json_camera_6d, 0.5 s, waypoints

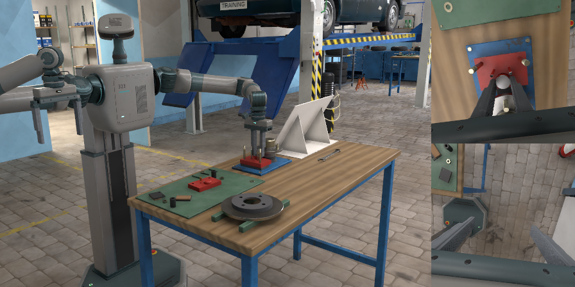R -522 -27 1375, 3 96 27, -67 22 -71, 128. L 200 47 1916, 3 96 26, -75 -15 65, 32. Base. Camera 621, -3 -96 -27
{"right": {"position": [-0.522, -0.027, 1.375], "rotation": [0.746, 0.156, -0.648, -0.666, 0.218, -0.714], "gripper": 0.128}, "left": {"position": [0.200, 0.047, 1.916], "rotation": [-0.665, 0.217, -0.715, -0.747, -0.153, 0.647], "gripper": 0.032}, "base": [0.000, 0.000, 0.000]}

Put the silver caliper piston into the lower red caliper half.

{"right": {"position": [-0.521, -0.027, 1.375], "rotation": [0.746, 0.155, -0.648, -0.666, 0.218, -0.714], "gripper": 0.128}, "left": {"position": [0.201, 0.060, 1.920], "rotation": [-0.665, 0.217, -0.715, -0.747, -0.152, 0.648], "gripper": 0.023}, "base": [0.000, 0.000, 0.000]}
